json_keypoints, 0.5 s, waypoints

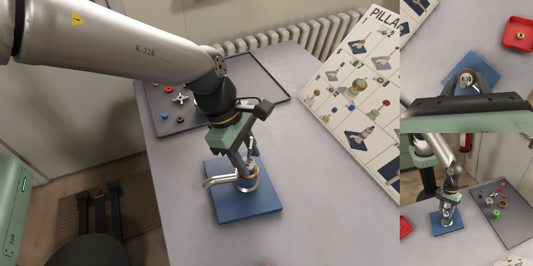R 674 -58 112, 28 -33 -90, -76 -65 0, 45. Base. Camera 527 -292 530, 13 63 -76, 95 -31 -9
{"arm": {"points": [640.5, -18.7, 219.6, 699.2, -37.4, 111.6, 649.6, -79.5, 111.5]}, "base": [0.0, 0.0, 0.000]}

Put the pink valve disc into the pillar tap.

{"arm": {"points": [637.9, -9.9, 334.7, 696.7, -28.5, 226.7, 647.0, -70.7, 226.6]}, "base": [0.0, 0.1, 0.000]}
